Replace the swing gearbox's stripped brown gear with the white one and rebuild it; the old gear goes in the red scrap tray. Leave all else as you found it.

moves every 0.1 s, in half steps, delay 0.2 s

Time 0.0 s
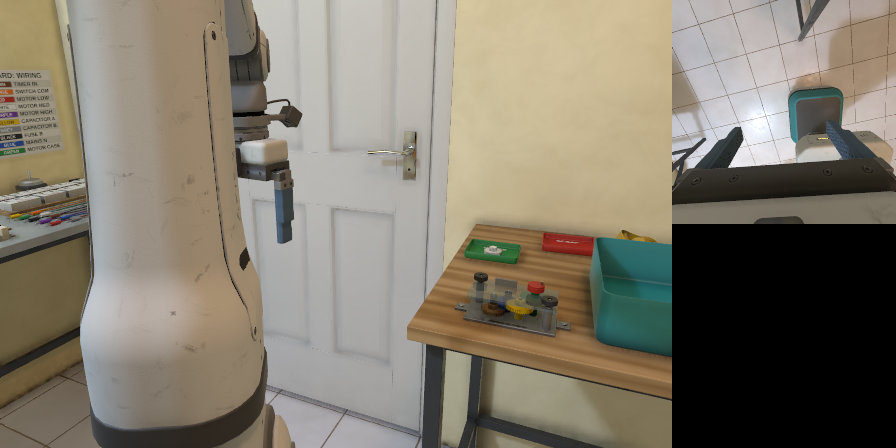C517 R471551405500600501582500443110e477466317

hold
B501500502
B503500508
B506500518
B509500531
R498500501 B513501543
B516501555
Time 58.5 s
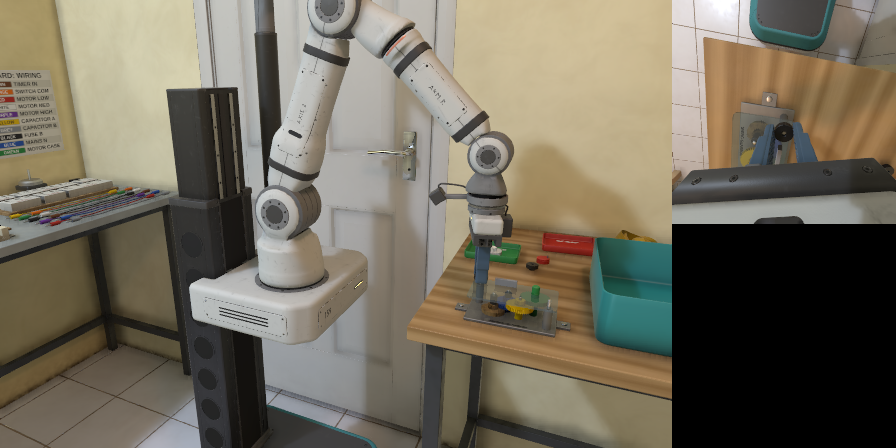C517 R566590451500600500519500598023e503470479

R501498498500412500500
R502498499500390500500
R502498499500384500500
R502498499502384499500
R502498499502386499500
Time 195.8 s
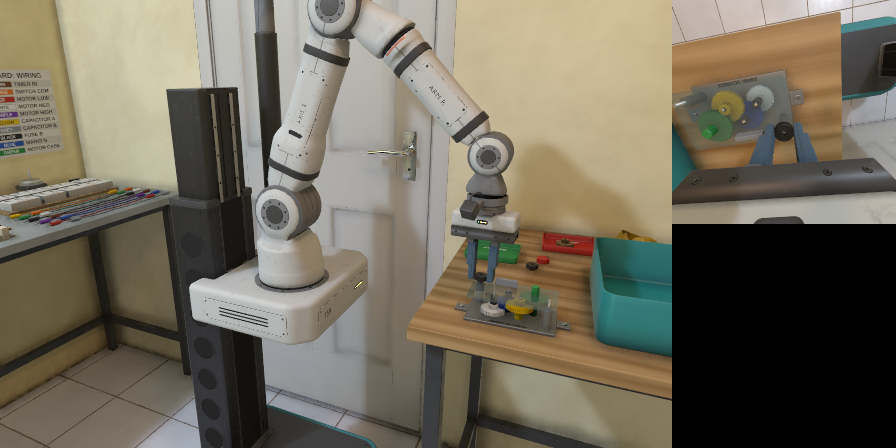C517 R566591451501600500426500568023e503470479

R500498500501614502500
R500498500501606502500
R500498500501568502500
hold
hold
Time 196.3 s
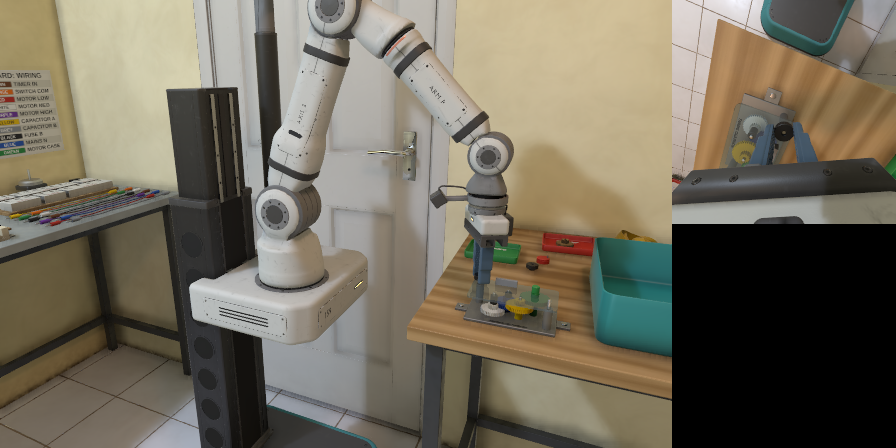C517 R566591451500600500515500599023e503471479

R500498500500500500500
hold
R500498500500500500510
R500498500500500500505
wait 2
R498500501500492500500
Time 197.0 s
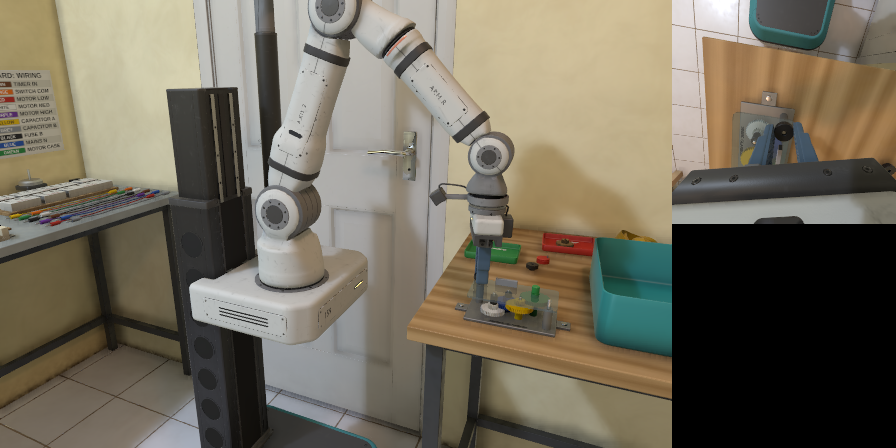C517 R566590451500600500520500598028e503470479

R500500500500454500500
R500500500500412500500
R500500500500390500500
R498500501500386500500
R500498500502386499500
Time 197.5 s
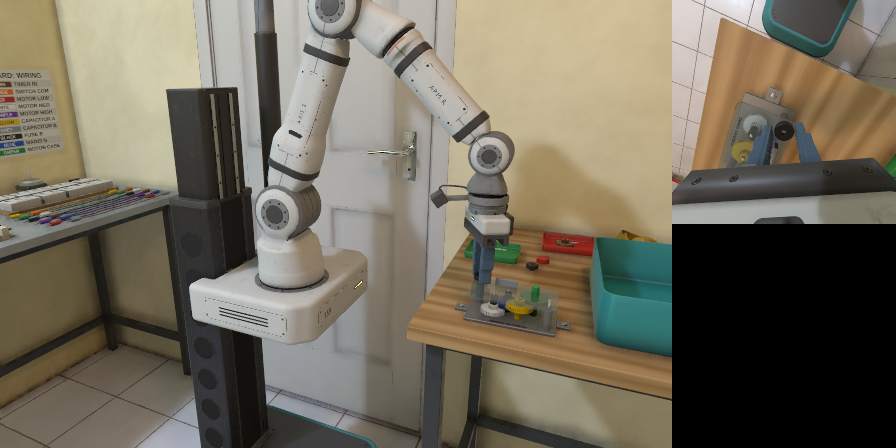C517 R566590451500600500477500597028e503471479

R500498500502386499500
R500500500500386500500
R500500500500386500500
R500500500502386499500
R500500500502388499500
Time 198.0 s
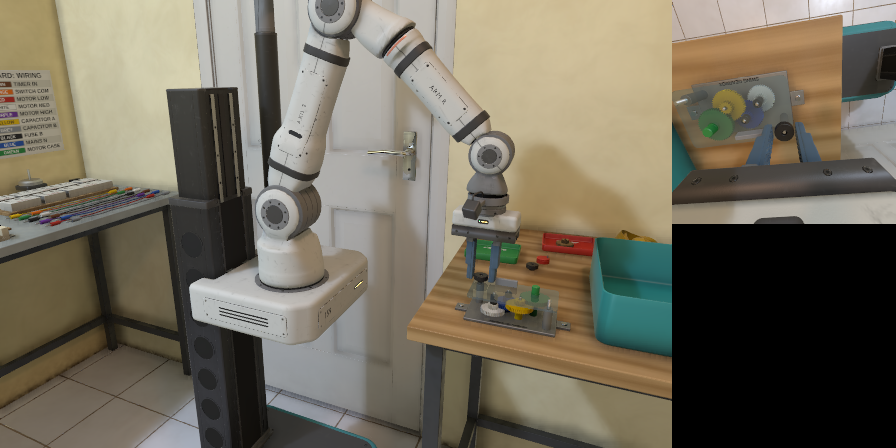C517 R566590451500600500404500529028e503471479

R500500500499388498500
R500500500499386498500
R500498500500386500500
R500500500500394500500
R500500500500432500500
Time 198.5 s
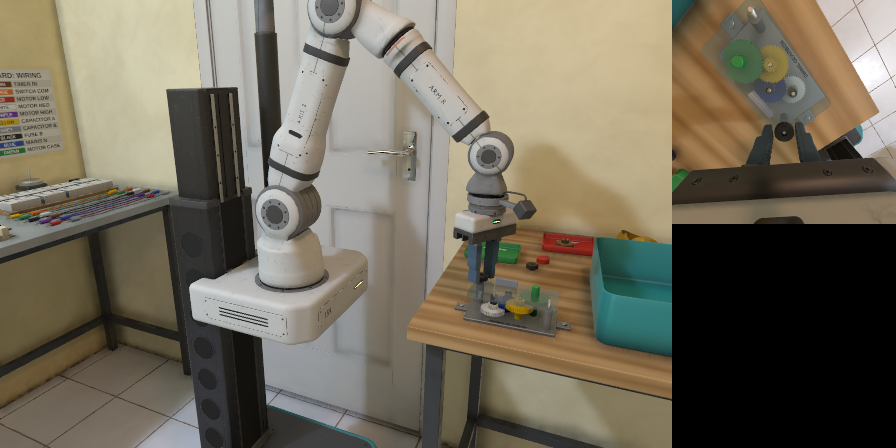C517 R566590451500600500426500432028e503470479

R498500501500474500500
hold
hold
R500500500500500500472
hold
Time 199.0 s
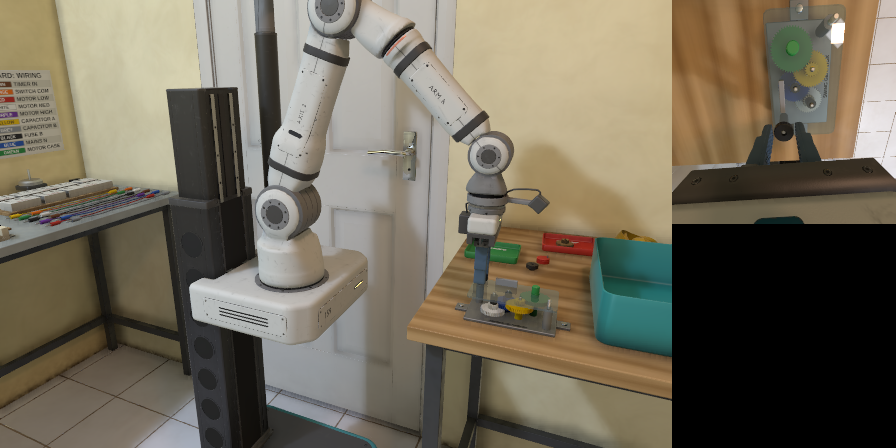C517 R566590451500600500459500409028e503470479

hold
R500498500
R500498500500508500500
R500498500500548500500
R500498500500588500500
R500498500501608502500
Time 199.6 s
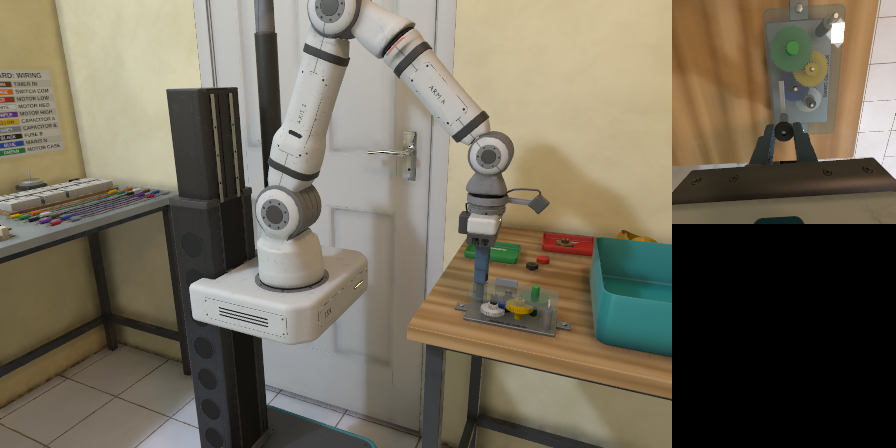C517 R566590451500600500454500411023e503470479

R500498500501614502500
R500498500500614500500
R500498500498614501500
R500498500499614502500
R500498500501614502500
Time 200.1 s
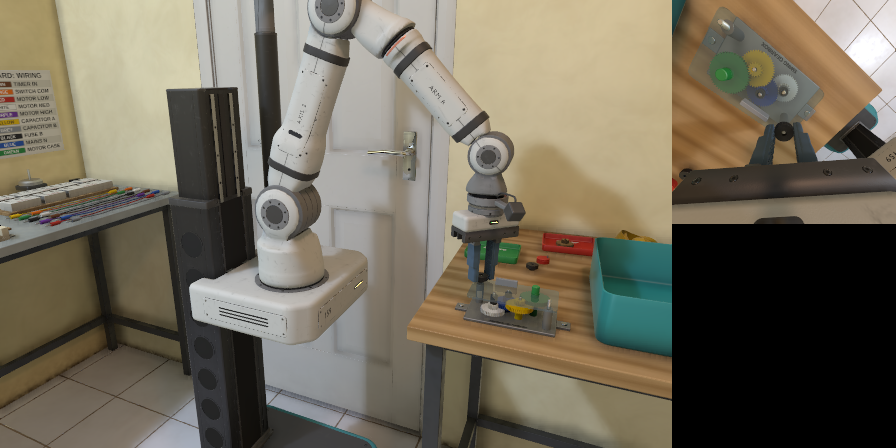C517 R566591451500600500400500490023e503470479

R500498500501614502500
R500498500501614502500
R500498500501614502500
R500498500500616500500
R500498500500618500500
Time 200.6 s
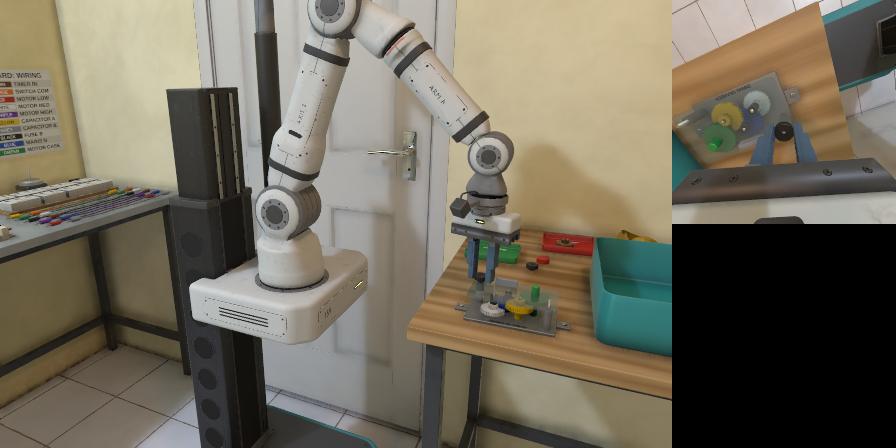C517 R566591451500600500441500580023e503470479

R500498500501612502500
R500498500501570502500
R500498500500528500500
hold
hold
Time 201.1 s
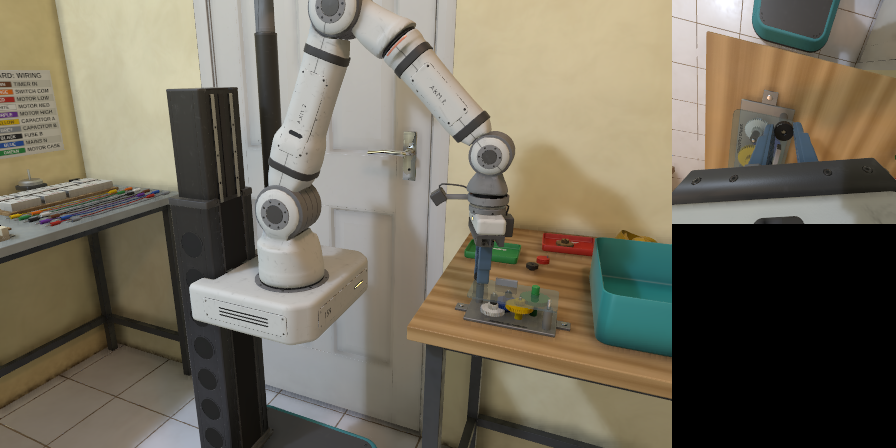C517 R566590451500600501518500598023e503471479

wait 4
R498498501
hold
hold
R498498501500502500510
R498498501500502500508
hold
hold
hold
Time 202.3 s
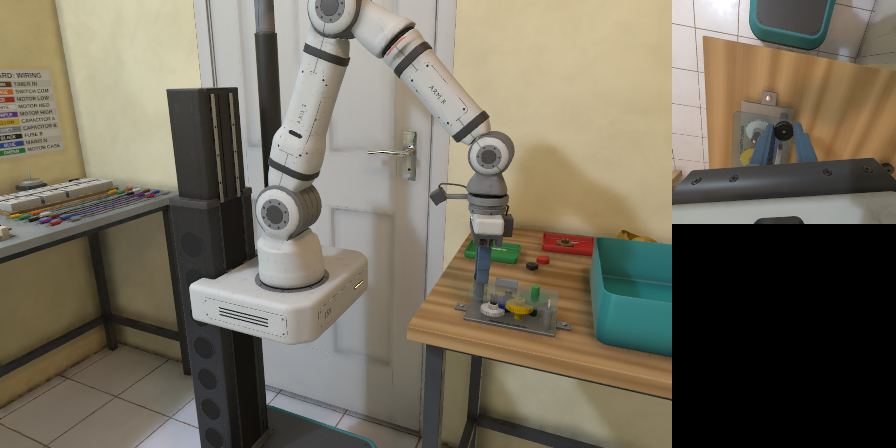C517 R566590451500600500520500598023e503470479

hold
R500498500
hold
R501490502500490500500
R502472501500474500500
R513466511500450500500
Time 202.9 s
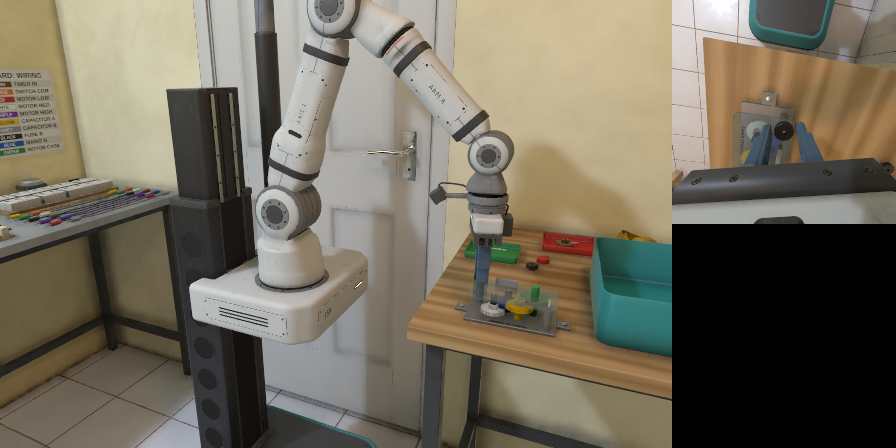C517 R566590451500600500520500598031e503470480

R530478527500420500500
R547494546500402500500
R559500559500396500500
R565500566502394499500
R569500567502394499500
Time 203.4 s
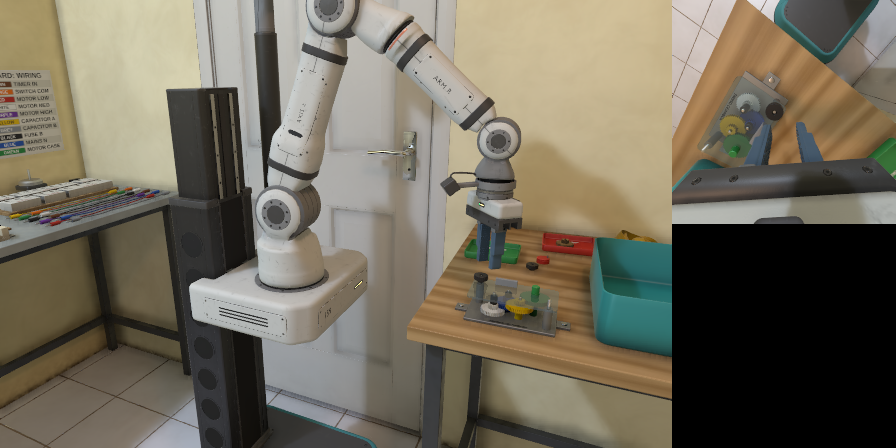C517 R573585458500600500457500590031e505471482

R569500565502396499500
R567500565501396498500
R567502567501396498500
R567504567502394499500
R567512565502394499500
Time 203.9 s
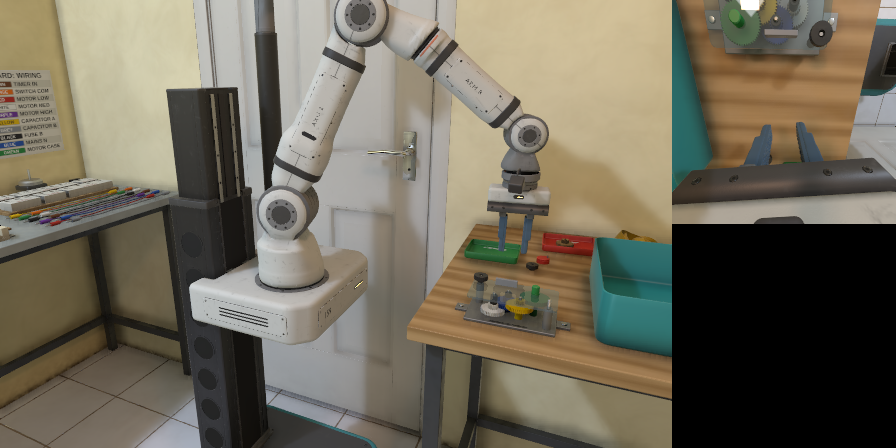C517 R591585476500600500401500516031e517475487

R561524561502396499500
R548534548501396498500
R528540528501394498500
R511532512500418500500
R503516503500460500500
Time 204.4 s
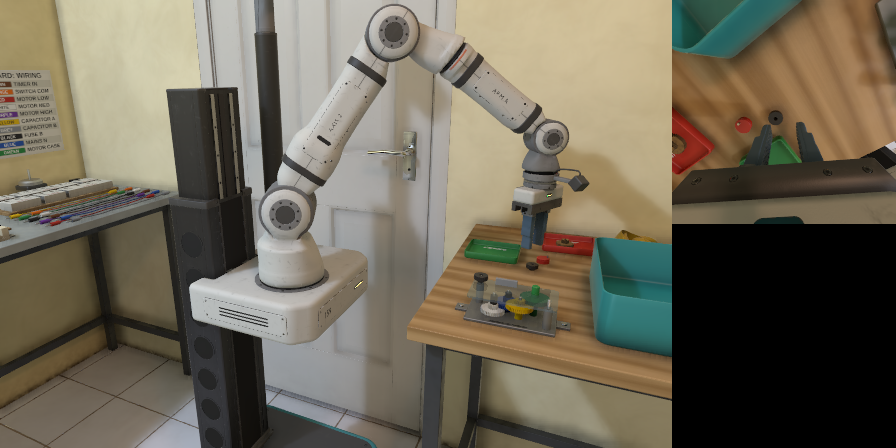C517 R607590491500600500431500427031e530482492

hold
hold
R500498500500500500500
R500500500
hold
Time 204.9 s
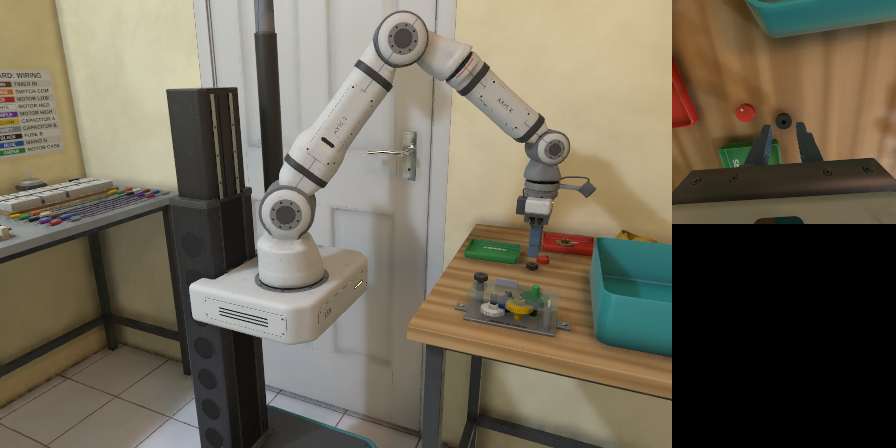C517 R608594491500600500454500411031e532483492

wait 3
R500500500
hold
hold
R500520500
R498538501
R498542501
R500532500
R500518500
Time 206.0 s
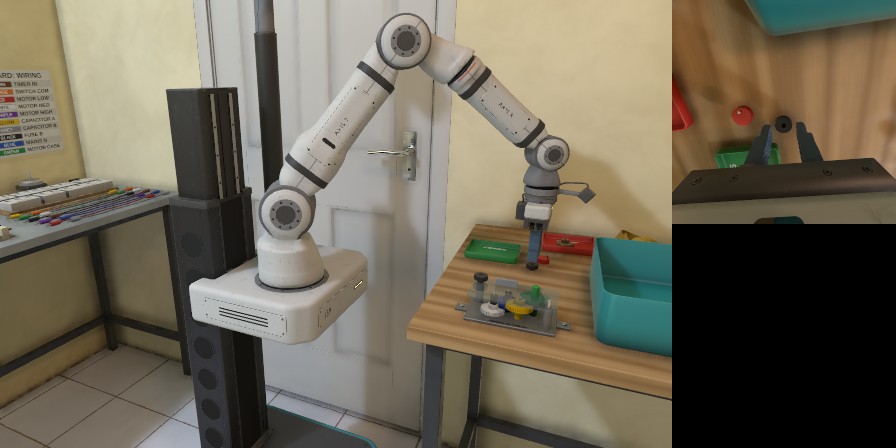C517 R608599491500600500454500411031e535486492

hold
hold
hold
R500500500500500500469
hold
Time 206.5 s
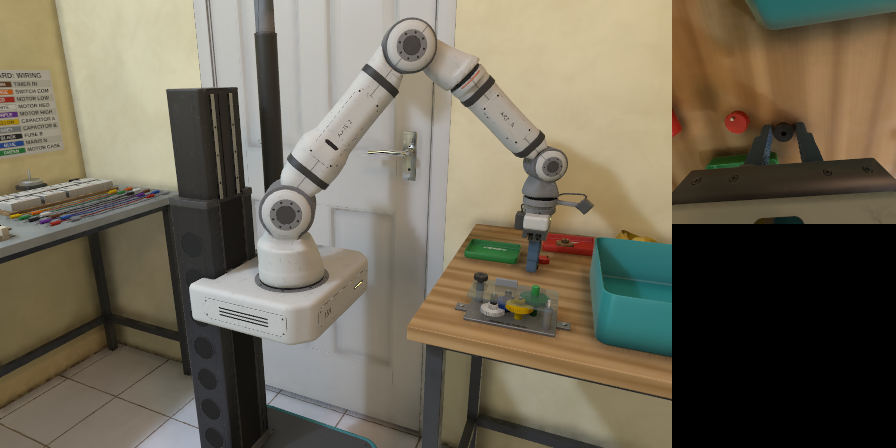C517 R608602491500600500454500411031e536486492

hold
hold
hold
hold
R500494500500494500500
R499474498502460499500
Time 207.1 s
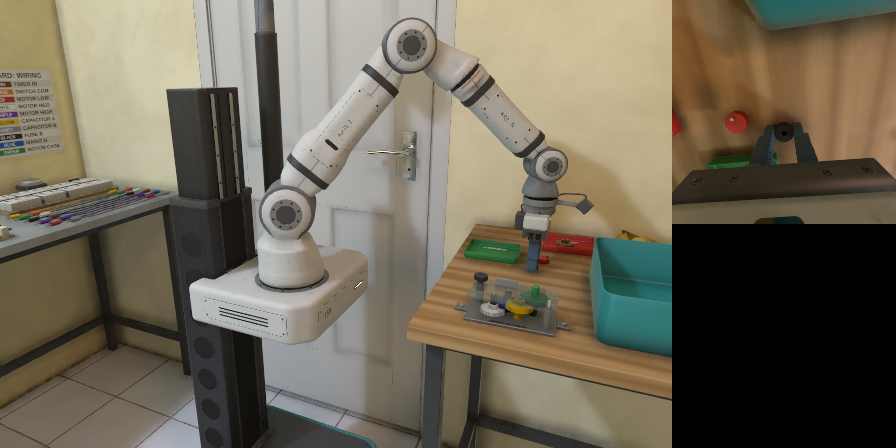C517 R608602491500600500454500411023e536486492

R498448494502424499500
R493426473499406498500
R485420450500404500500
R476440424500404500500
R471466406500402500500
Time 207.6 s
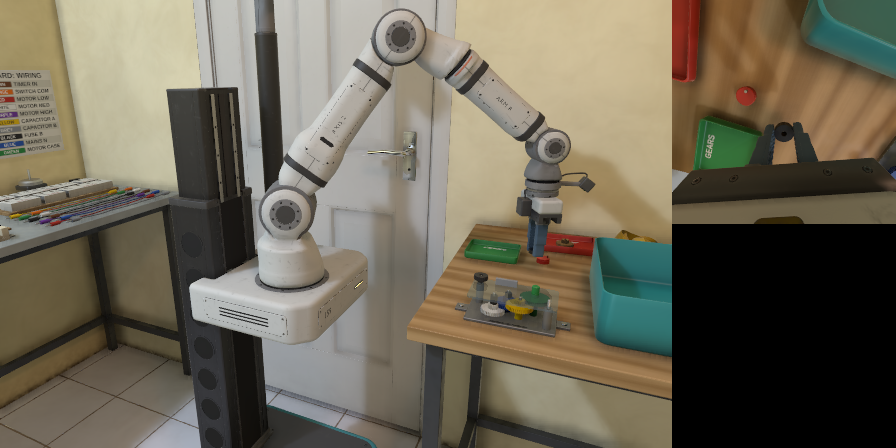C517 R606588486500600500515500401023e528481490

R467488397500402500500
R466496393500402500500
R466500393500402500500
R466500393500402500500
R467500395499402498500
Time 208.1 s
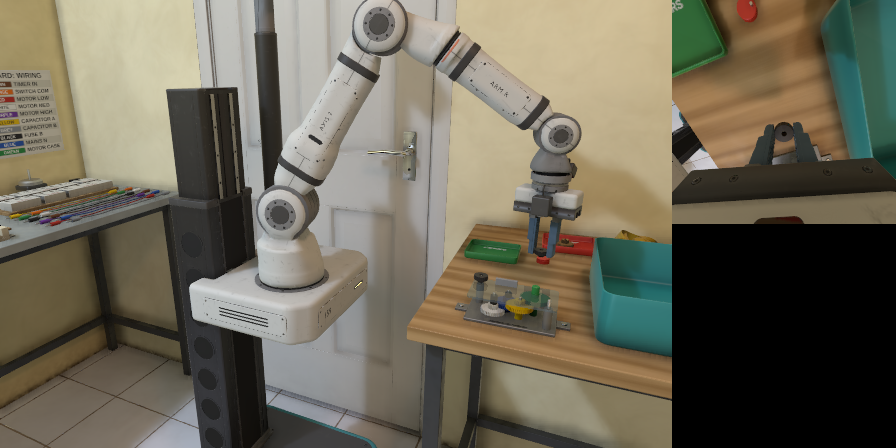C517 R597584459500600501587501450023e522478480

R468500395499402498500
R469500396499402498500
R470502402499402498500
R474510424499402498500
R483514451498408501500
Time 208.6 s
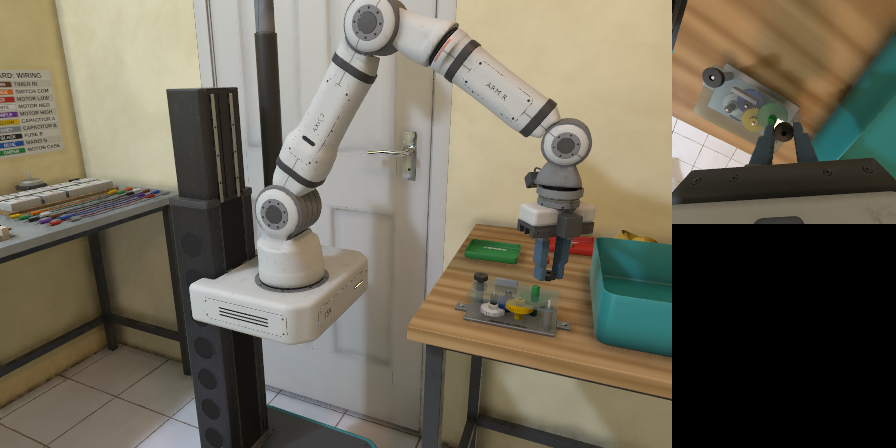C517 R589584432500600501593499536023e519479469

R494510477498442501500
R498502494500478500500
hold
R501500502
hold
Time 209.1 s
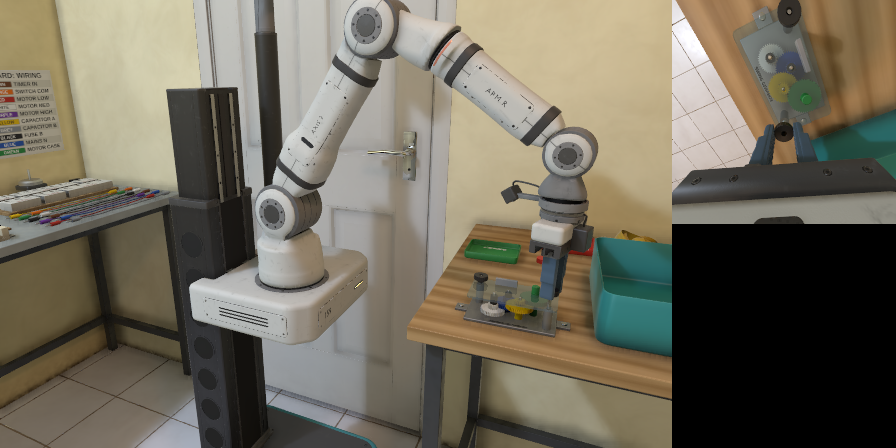C517 R586586425500600501569500572023e519480465

hold
R500506500
R500514500
R500518500
R500516500498508499500
